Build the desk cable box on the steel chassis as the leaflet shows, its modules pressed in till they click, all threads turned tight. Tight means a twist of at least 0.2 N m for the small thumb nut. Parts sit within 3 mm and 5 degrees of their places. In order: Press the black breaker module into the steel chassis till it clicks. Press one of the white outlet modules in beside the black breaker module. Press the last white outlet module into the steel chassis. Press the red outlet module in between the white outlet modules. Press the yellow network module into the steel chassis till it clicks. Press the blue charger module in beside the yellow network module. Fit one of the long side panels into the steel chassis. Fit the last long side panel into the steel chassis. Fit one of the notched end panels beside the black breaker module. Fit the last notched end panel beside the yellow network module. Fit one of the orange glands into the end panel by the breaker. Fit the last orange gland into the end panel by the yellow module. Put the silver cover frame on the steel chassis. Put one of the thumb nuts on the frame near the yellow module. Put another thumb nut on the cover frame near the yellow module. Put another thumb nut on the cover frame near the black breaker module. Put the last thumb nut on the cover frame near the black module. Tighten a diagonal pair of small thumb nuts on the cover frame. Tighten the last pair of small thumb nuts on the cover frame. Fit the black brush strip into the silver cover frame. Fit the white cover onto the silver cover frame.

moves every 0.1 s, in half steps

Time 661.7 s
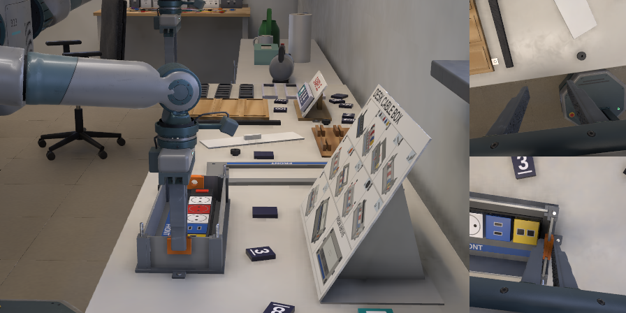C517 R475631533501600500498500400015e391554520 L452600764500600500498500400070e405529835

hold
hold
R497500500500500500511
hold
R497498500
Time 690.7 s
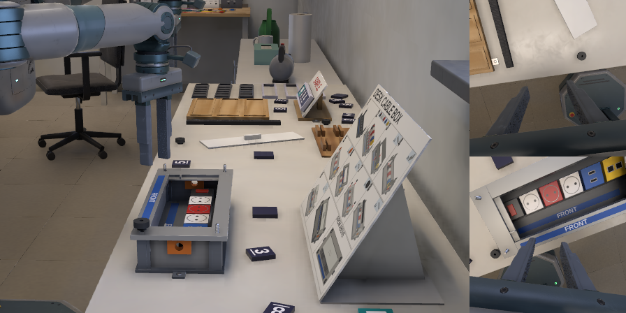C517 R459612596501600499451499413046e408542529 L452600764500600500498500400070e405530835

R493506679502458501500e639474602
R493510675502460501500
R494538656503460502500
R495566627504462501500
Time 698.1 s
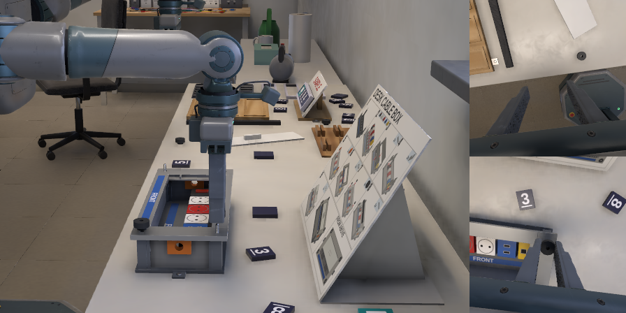C517 R491618533499600500498500400024e406547527 L452600764500600500498500400070e405529835

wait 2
R497504500501500498500
R497512500501502498500
R497518500
R497518500
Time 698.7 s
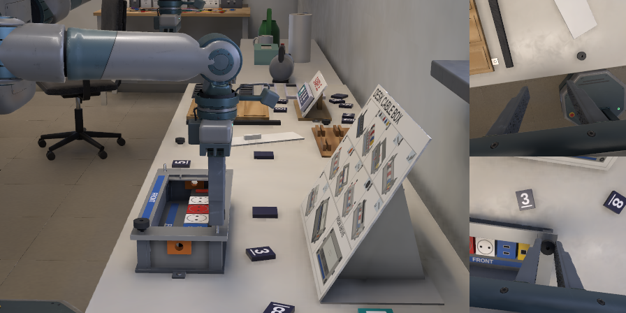C517 R491619533500600500498500400024e406548527 L452600764500600500498500400070e405529835

hold
R497506500
hold
hold
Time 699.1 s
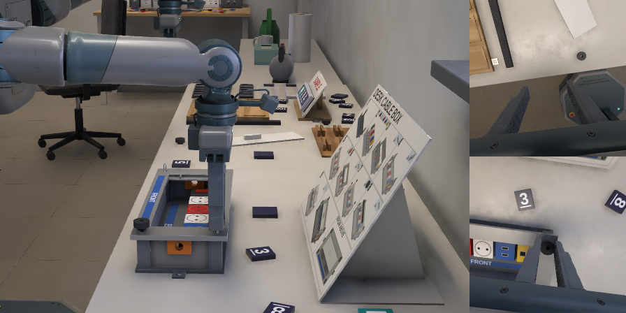C517 R491622533500600500497500400024e406549527 L452600764500600500498500400070e405529835

hold
R499504502
R499510502
R499510502
hold
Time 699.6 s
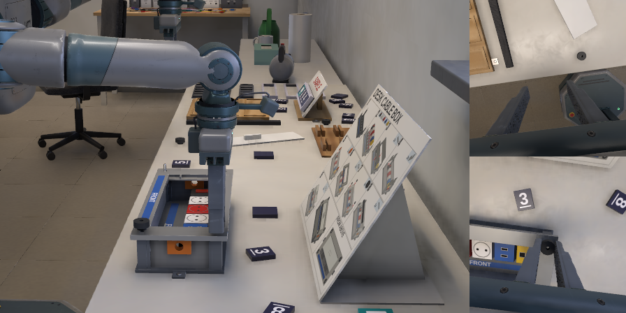C517 R491623533500600500497500400024e406549527 L452600764500600500498500400070e405529835

hold
R497500500
R497498500500500500514
hold
hold
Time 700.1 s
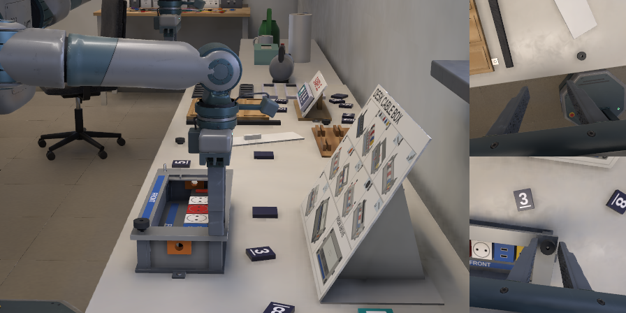C517 R491623533500600500497500400038e406549527 L452600764500600500498500400070e405529835

hold
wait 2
R499480502 L497490500500500500476
R497460505 L497482500
R484430523e494470498 L497480500
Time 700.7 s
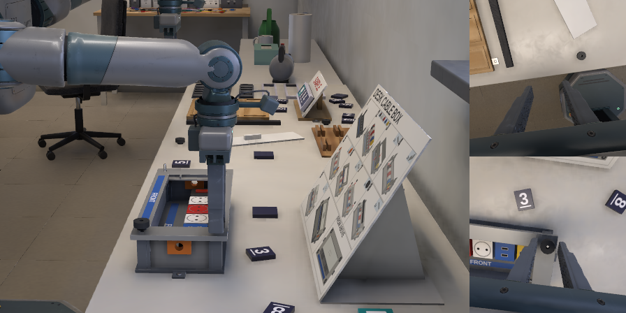C517 R491622533500600500497500400038e406549527 L452600764500600500498500400055e405529835

R466412547
R443418580
R424438606500500500532
R412460624
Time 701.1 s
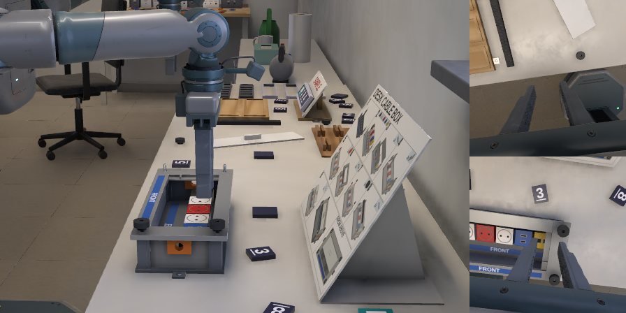C517 R484609543501600500497500400038e400544525 L452598764500600500498500400046e405529835

R407474630
R405478633
R405478636
R402478637e496484499
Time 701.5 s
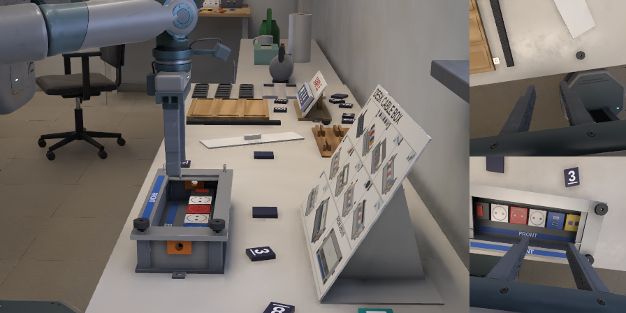C517 R470605564501600499497500400070e395544522 L452598764500600500498500400046e405529835

R404478635
R408480629
R414482620
R428486601
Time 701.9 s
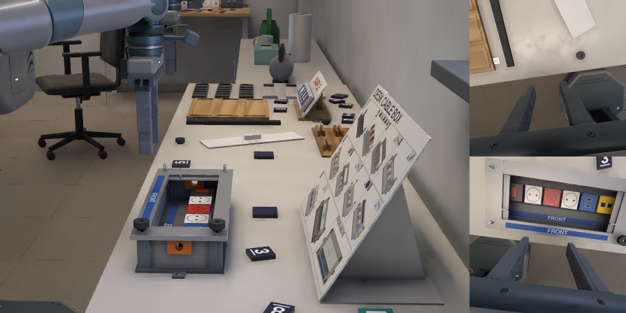C517 R456602584501600499497499400070e397541523 L452598764500600500498500400046e405528835

R443488580
R462494549
R479496527
hold
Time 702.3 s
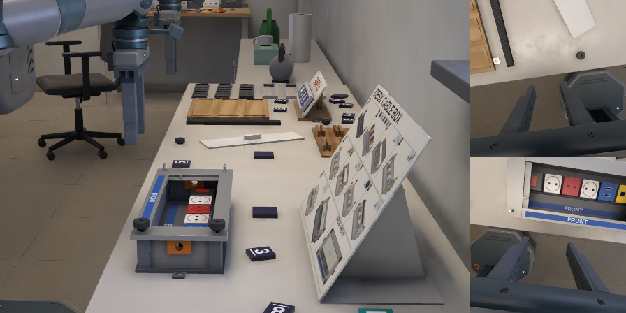C517 R449600594501600500497500400070e400539525 L452598764500600500498500400046e405528835

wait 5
L499498502
hold
hold
L499500502
hold
hold
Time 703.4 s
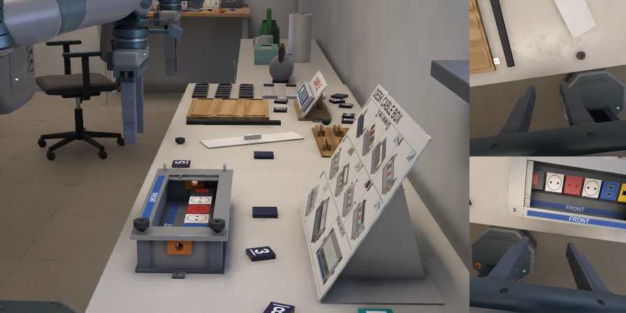C517 R449600595500600500497500400070e400539525 L452598764500600500498500400046e405529835

L497498500 B503499500
B512498500
B524495500
B537492500
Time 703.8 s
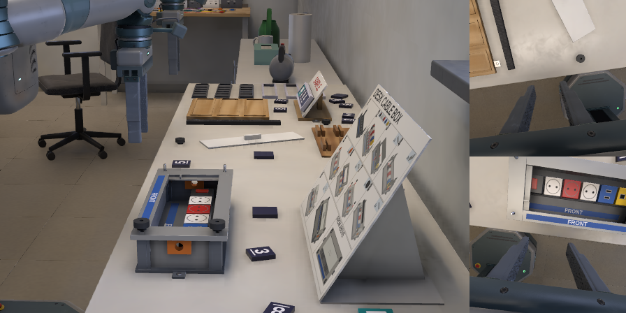C517 R452600594501600500497500400070e405539524 L455597764501600500498500400046e409529834

B546490500
B553489500
B555489500
B554489500
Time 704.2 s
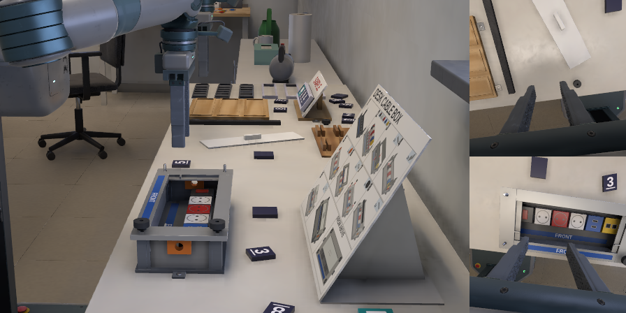C517 R475601589500600500497500400070e426539519 L478598758500600500498500400046e431529829

B549490500
B542491500
B531494500
B518496500
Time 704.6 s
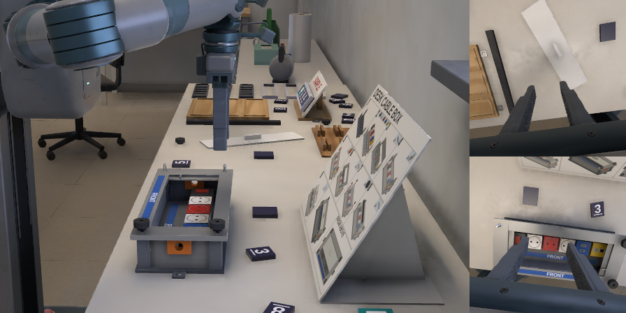C517 R491601585500600500497500400070e443539515 L494598755500600500498500400046e448529825

hold
hold
hold
R502500501
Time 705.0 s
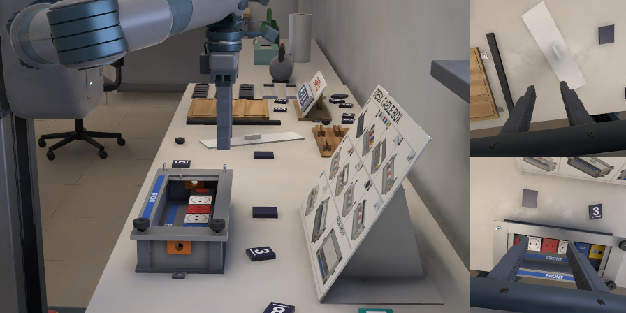C517 R493600584500600500497500400070e445539515 L496597754500600500498500400046e449529825

hold
hold
hold
hold
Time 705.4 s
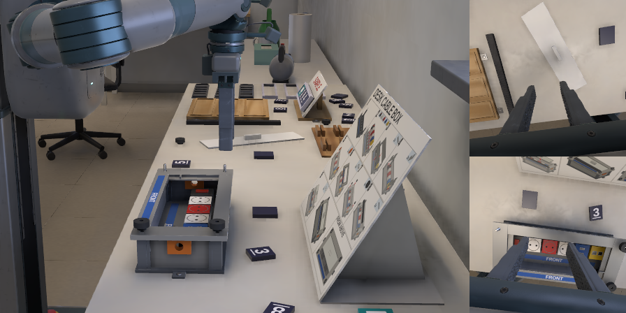C517 R494601585500600500497500400070e445539515 L497598754500600500498500400046e450529825

R497498500 L532514520500512500500
L570530540500524500500
L608548562500536500500
L627556573500544500500e536524487
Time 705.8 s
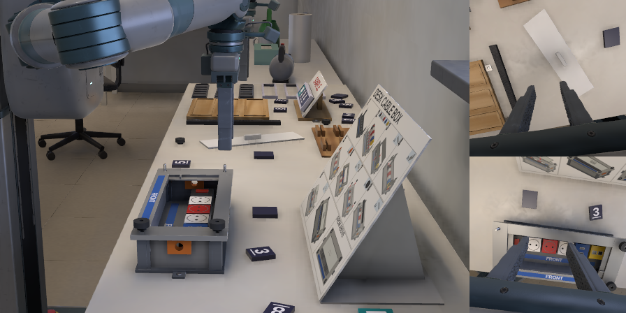C517 R494600585500600500497500400070e445539515 L505601759500600500488500401046e452531824

L637560580501548498500e543520481
L640560583501550498500
L642560584500550497500
L643560585500550497500
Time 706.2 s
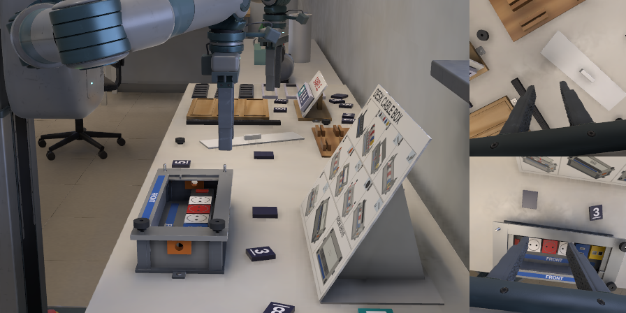C517 R494600585500600500497500400070e445539515 L527611771499600500463499407046e459535821

L643562585501550496500
L642562584501550496500
L637560580501548496500e587534437
L629554575501544496500
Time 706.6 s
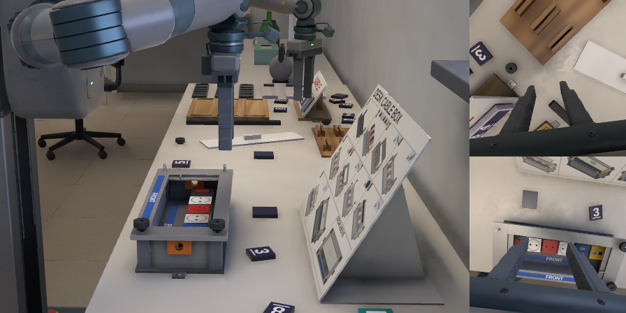C517 R494600585500600500497500400070e445539515 L550621784499600499440498420046e471540813

L605544563502536497500
L580532547502528497500
L551520529502518497500
L530510517
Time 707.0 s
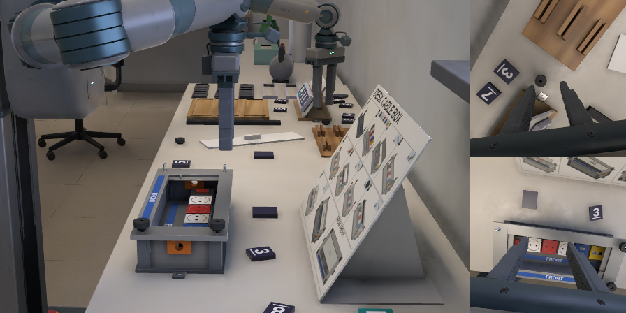C517 R494600585500600500497500400070e445539515 L564628793499600499427498432046e481545804

L514502508502506497500
L505500503
hold
hold
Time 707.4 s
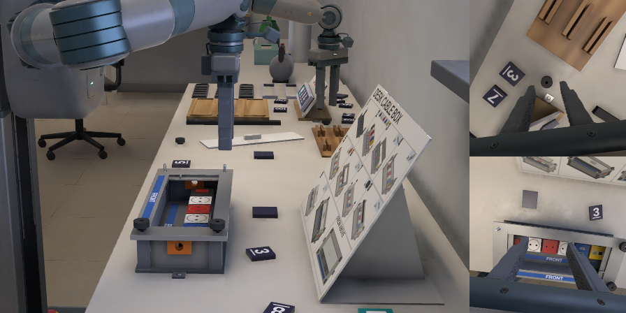C517 R494600585500600500497500400070e445539515 L566628794500600500425500434046e482546803

hold
hold
hold
L499526502498522499500
L499554504498542499500
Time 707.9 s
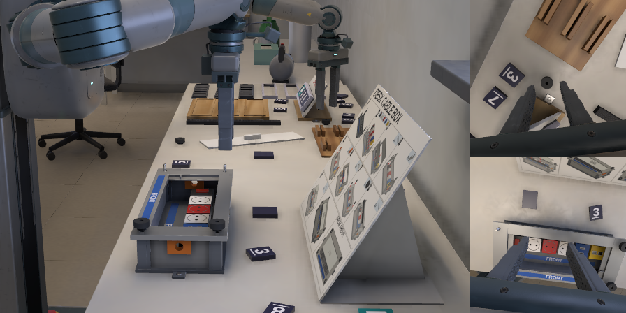C517 R494600585500600500497500400070e445539515 L566629794500600500424500435046e482546803

L499574504500544500500
L500572503
L500550500
L497526500501504498460
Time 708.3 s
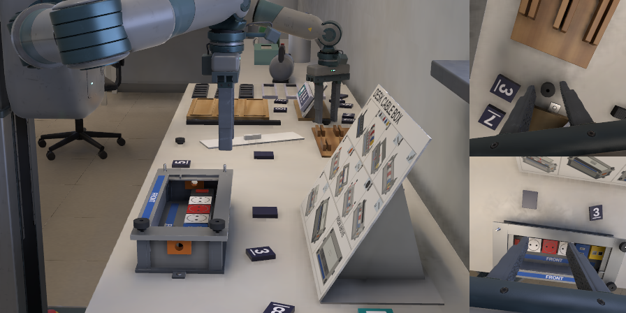C517 R494600585500600500497500400070e445539515 L567641794500600500413500451043e484552802

L497506500501502498460
L497500500500500500472
L498498499500500500500
L498498499
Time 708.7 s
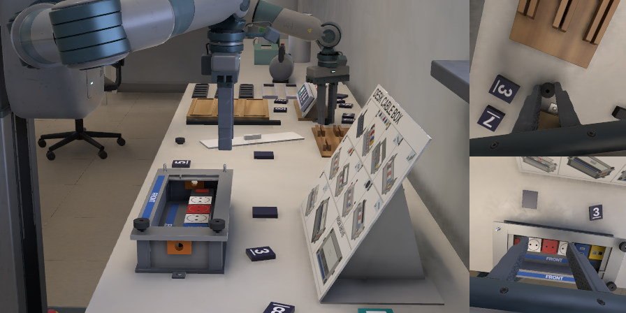C517 R494600585500600500497500400070e445539515 L566641794500600500413500451024e484553802

hold
hold
L497476500
L495450497
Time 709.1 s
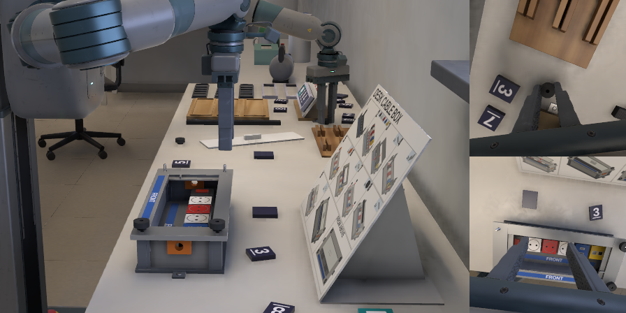C517 R494600585500600500497500400070e445539515 L566640794500600500413500451024e484552802

L485418472
L471402445
L453416405e478444517
L437440379e481452513
